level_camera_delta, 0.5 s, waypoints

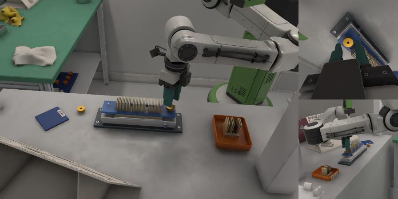R 93 496 589, 0 100 0, -59 0 -80, 33. Base. Camera 608, 3 65 76, 100 -4 0

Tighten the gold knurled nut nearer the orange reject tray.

R500528500500495500500 B500500500
